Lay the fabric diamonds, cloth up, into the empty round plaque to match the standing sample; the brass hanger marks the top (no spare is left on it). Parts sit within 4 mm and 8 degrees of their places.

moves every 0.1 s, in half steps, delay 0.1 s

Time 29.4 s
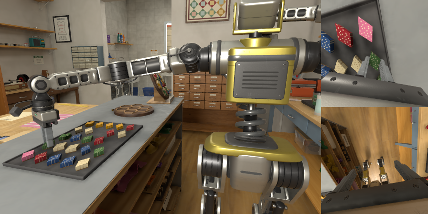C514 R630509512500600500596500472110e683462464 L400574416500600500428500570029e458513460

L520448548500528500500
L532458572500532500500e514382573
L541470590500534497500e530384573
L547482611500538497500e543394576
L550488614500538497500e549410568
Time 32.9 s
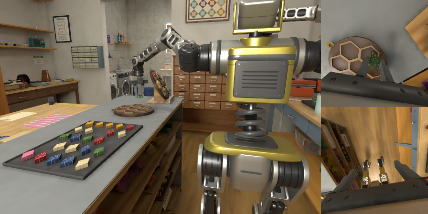C514 R630509512500600500596500472110e683461464 L466561564500600500593500536029e514477519

hold
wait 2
L498516497
L496532495
L496540495
L498538497
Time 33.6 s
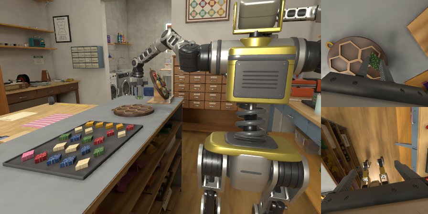C514 R630509512500600500596500472110e683461464 L465565564500600500593500536029e513480520

L500532497e503524508
L500526497e510526510
L500518500e505518506
L500514500
L500510500
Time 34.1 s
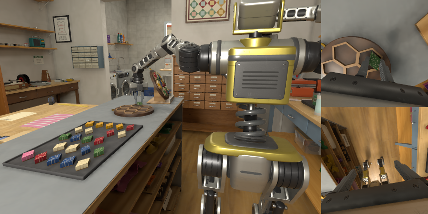C514 R630509512500600500596500472110e683462464 L465572563500600500593500536029e514485522

L501506502500498500510
L501502502500498500507
L501500502
hold
hold
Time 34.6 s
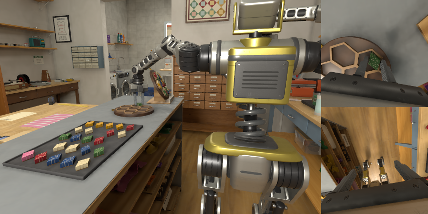C514 R630509512500600500596500472110e683462464 L465574563500600500593500537036e514486522

hold
L498482494500498500505
L498466484500492500500
L495464458500480500500
L491472431500468500500
L486482409500464500500
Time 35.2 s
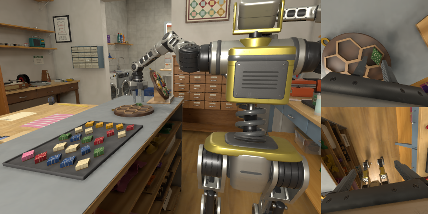C514 R630509512500600500596500472110e683462464 L464568557500600500589500546041e516477520

L485488397500464500500
L483494391500464500500
L483496391500464500500
L483498391499462498500
L483498391499462498500
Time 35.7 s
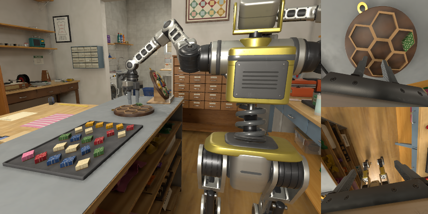C514 R630509512500600500596500472110e683462464 L460565529500600501568499574041e515466514

L484498390497464500500
L485496392498464501500
L484496393500464500500
L483496391499464498500
L483498391497464500500
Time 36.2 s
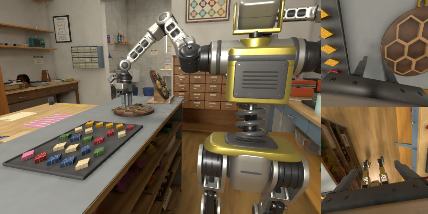C514 R630509512500600500596500472110e683462464 L455564500500600501539499592041e506460507

L484498393498464501500
L485496392500464500500
L484496390500464500500
L483498391499464498500
L484498393499464498500
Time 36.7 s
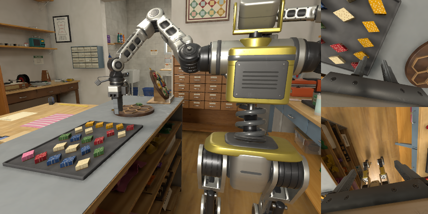C514 R630509512500600500596500472110e683462464 L450563471500600501506499600041e493459498

L484498393498464501500e446512461
L484498393498464501500
L483498391498464501500
L484502393500462500500
L485508404500462500500
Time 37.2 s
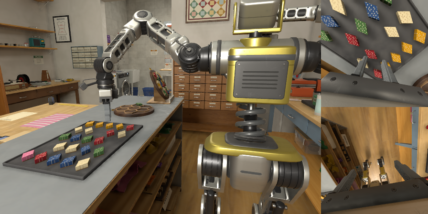C514 R630509512500600500596500472110e683462464 L446563442500600500472500596041e477466488

L488514420500464500500
L491522443497464500500
L495528465497466500500
L498524484500474500500
L501516494500484500500
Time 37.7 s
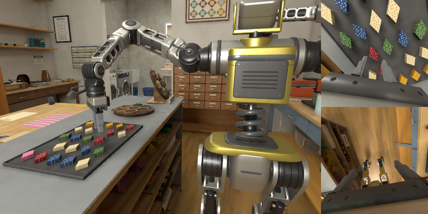C514 R630509512500600500596500472110e683462464 L443568426501600500442500582041e468476481

L500508500
hold
hold
hold
hold
L498514501500498500500
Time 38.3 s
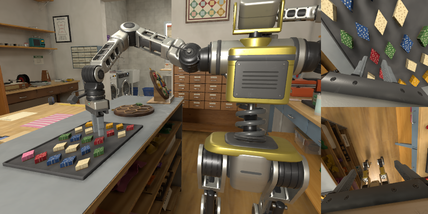C514 R630509512500600500596500472110e683462464 L443570425500600500439500579041e468476481

L497528500
L497532500e490524497
L500528500500500500493e492524503
L502518499
hold
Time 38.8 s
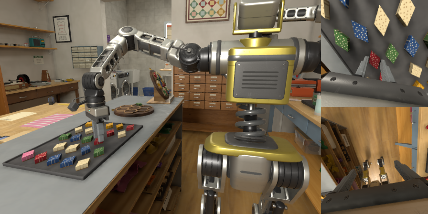C514 R630509512500600500596500472110e683461464 L443576425501600500438500578034e466481480

L500502500
L498500501501500502486
hold
L500496500
L501480502
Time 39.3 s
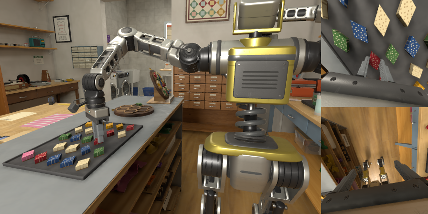C514 R630509512500600500596500472110e683462464 L443576425500600501438499578029e466481480

L501462504498498501500
L506452523
L509450547499496498500
L513460574500494497500
L517474592502494499500
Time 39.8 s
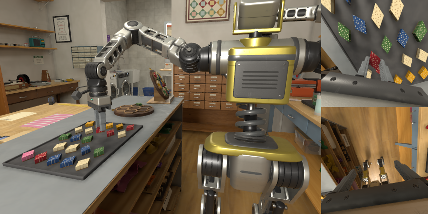C514 R630509512500600500596500472110e683462464 L445565435500600500436500576029e474471488

L518486600500496500500
L518492603500496500500
L516494604500496500500
L516496604502494499500
L518496603502494499500
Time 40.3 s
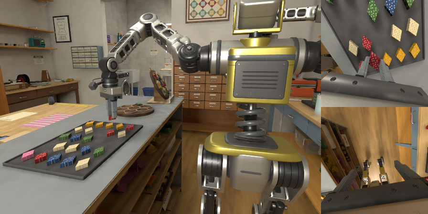C514 R630509512500600500596500472110e683461464 L450563462500600500432500573029e492463501

L520496602502496499500
L518496603500496500500
L518496603500494500500
L518496603
L518496603502496499500
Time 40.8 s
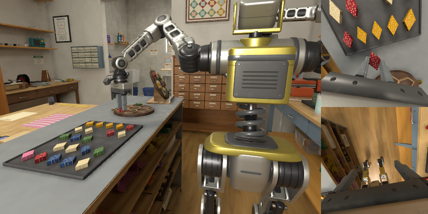C514 R630509512500600500596500472110e683461464 L455562490500600499429500570029e509464512

L516496604502494499500
L516496604
L518496603501496502500
L518496603501494502500
L518498603502494499500
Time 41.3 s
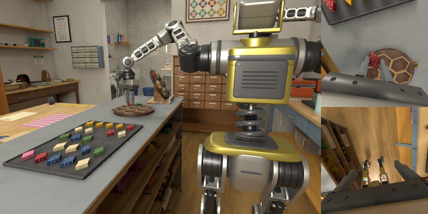C514 R630509512500600500596500472110e683461464 L460561518500600500426500567029e523470518

L518502600502494499500
L515508590
L513514577501496502500e506524511
L509522554500494500500
L505526532
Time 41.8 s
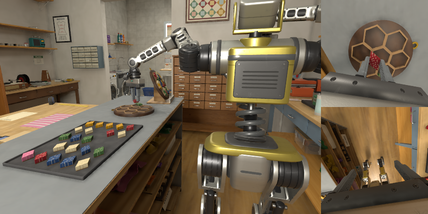C514 R630509512500600500596500472110e683461464 L464564540500600499423500563029e527478521

L501522514502496499500
L501514504
L499508498
hold
hold
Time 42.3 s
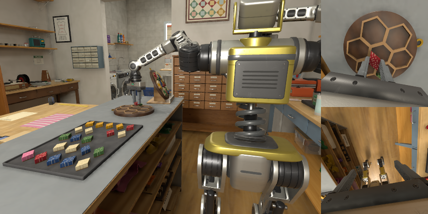C514 R630509512500600500596500472110e683461464 L464567542501600500422500562029e526480522

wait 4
L500508500
L498514501
L497520500
L500522500
L500520500
